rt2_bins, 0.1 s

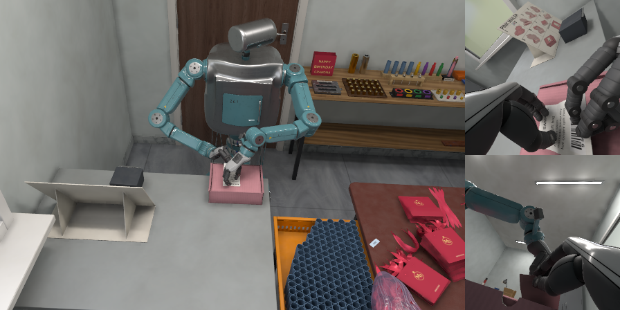R 500 -32 889, 72 65 -22, 34 -6 94, 0, tips 14 41 124, 20 51 126, 5 52 124. L 576 -29 870, 0 0 -100, -69 73 0, 28, tips 14 -26 124, 21 -68 125, 4 -69 125. Base. Camera 1804 -42 2041, -77 0 -64, -4 100 5

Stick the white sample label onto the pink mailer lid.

0 128 128 128 128 128 128 255 128 128 128 128 128 128 128 128 128 128 128 128 128 128 128 214 128 129 129 128 127 129 128 128 128 128 128 128
